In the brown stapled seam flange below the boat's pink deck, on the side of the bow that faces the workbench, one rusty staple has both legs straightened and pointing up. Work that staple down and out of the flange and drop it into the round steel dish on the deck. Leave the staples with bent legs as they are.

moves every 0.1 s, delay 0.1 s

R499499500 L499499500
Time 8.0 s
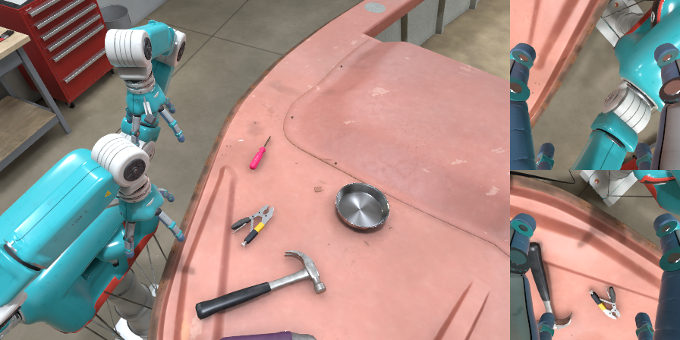C551 R447659338500600500542500591126t500427623i572500623m500572623r428500623e400626286 L441644394499600500459500409126t500573623i573500623m500427623r427500623e439627457

R499497501e518512492 L499496500
R499491501e541528486 L499491500e500492500
R501486498e543529491 L501487500e500487501
R502487498e524513497 L501488500e500488501
Re507502500
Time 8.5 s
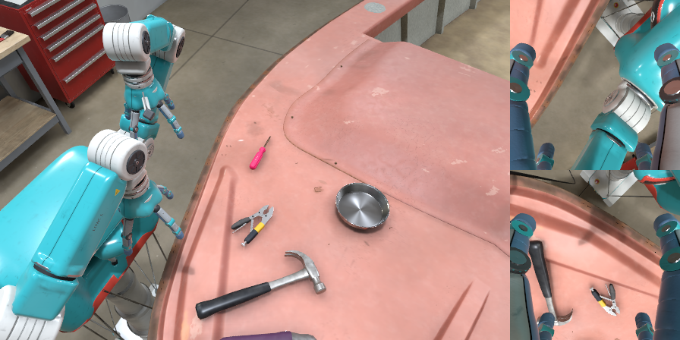C551 R447655338500600500542500591126t500427623i572500623m500572623r428500623e415635283 L442639394499600500459500409126t500573623i573500623m500427623r427500623e439622457

hold
hold
L500498500
hold
hold
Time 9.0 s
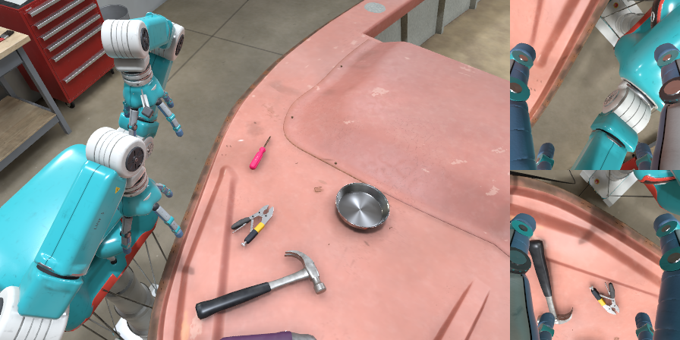C551 R447655338500600500542500591126t500427623i572500623m500572623r428500623e415635283 L442639394499600500459500409126t500573623i573500623m500427623r427500623e439622457

Li504500498r496500498
Li512500494r488500494
Li515500492r485500492
Li513500492r487500492
Li511500492r489500492
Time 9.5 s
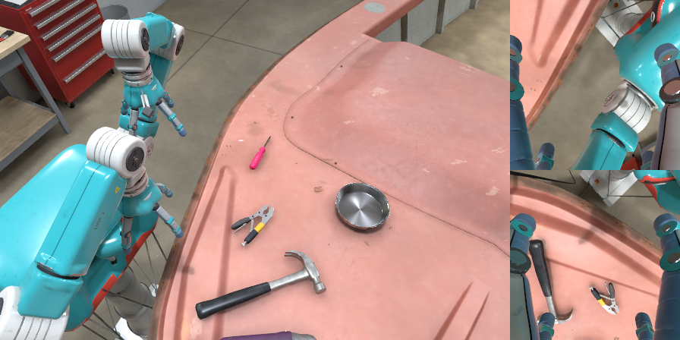C551 R447655338500600500542500591126t500427623i572500623m500572623r428500623e415635283 L441639394499600500459500409126t500573623i586500616m500427623r414500616e439622457

Li510500492r490500492
Li507500495r493500495
Li504500497r496500497
R500499501 L496498502499500500500t500495500m500505500
R501501504502503502500e500499502 L486497507495501501500t500488500m500512500e503507510
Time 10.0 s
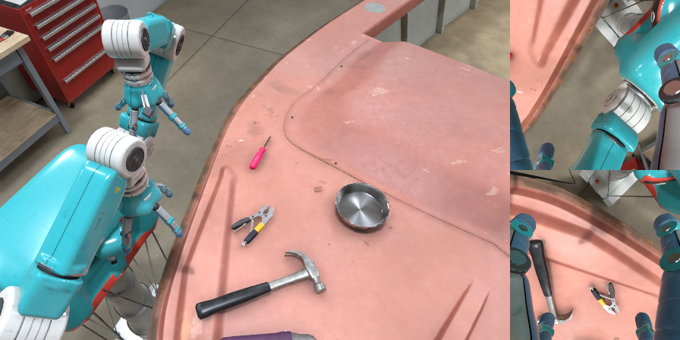C551 R447655338500600500542500591126t500427623i572500623m500572623r428500623e415635283 L441639395499600500459499409126t500571623i596500609m500429623r404500609e439622457

R502504509504506505500e502501503 L475495514490503501500t500488500m500512500e506514517
R503505514506508507500 L464494521486504501500t500490500m500511500e506520523
R505507517508510508500 L457495525484504501500t500493500i502500498m500511500r498500498e505523526
R505508516508510508500 L455498526483504501500t500495500m500511500e503524525
R505508515508510508500 L455501526482505501500t500495500m500511500e502525524
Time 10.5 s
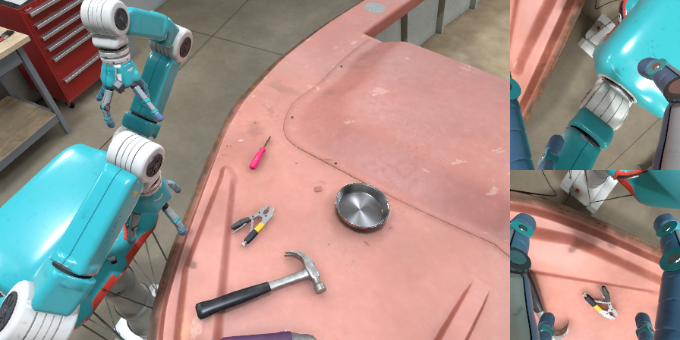C551 R449659346488598513556496583126t500427623i572500623m500572623r428500623e418638286 L421637405498596473453475415095t500556624i594500610m500447624r406500610e441633469

R505508515508510508500 L456504526483505500500t500494500m500511500e501525522
R505508516508511508500 L457508527483505499500t500493500m500511500e500524520
R504509517508511508500 L458513526483505498500t500492500m500512500e498525520
R504509517508510508500 L459517526483505497500t500492500m500512500e496526520
R505508516508510508500 L461521526484505495500t500493500m500512500e494528520
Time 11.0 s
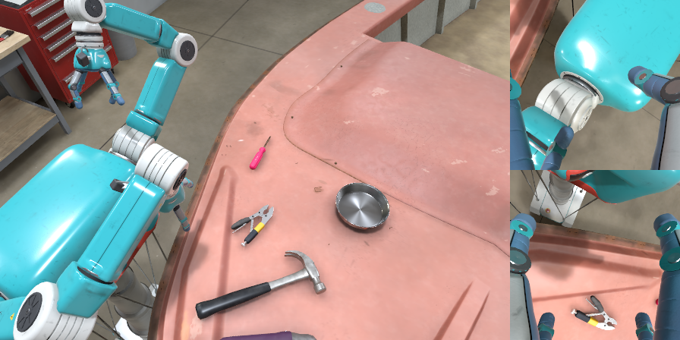C551 R451664355477592530572495569126t500427623i572500623m500572623r428500623e422644287 L397643418497582443445452432068t500545624i594500610m500463624r406500610e441647481

R505509516508510508500 L463526525484505494500t500491500m500513500e492529519
R504509516508510508500 L465532524485504493500t500488500m500513500e490532519
R503509517508510508500 L468536522486503492500t500487499m500513499e486537520
R504510517508511508500 L472540520487503490500t500487499m500514499e482543520
R503510517508511508500 L476543518489502489500t500487500m500512500e485539515
